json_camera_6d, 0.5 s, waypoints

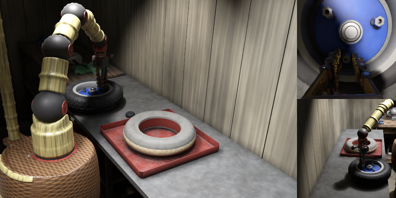R -283 -83 1925, -3 91 42, -78 -28 55, 25. Base. Camera 849, 3 -91 -42
{"arm": {"position": [-0.283, -0.083, 1.925], "rotation": [-0.621, 0.311, -0.720, -0.783, -0.283, 0.553], "gripper": 0.025}, "base": [0.000, 0.000, 0.000]}

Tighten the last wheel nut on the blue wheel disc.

{"arm": {"position": [-0.283, -0.083, 1.925], "rotation": [-0.584, 0.322, -0.745, -0.811, -0.266, 0.521], "gripper": 0.000}, "base": [0.000, 0.000, 0.000]}
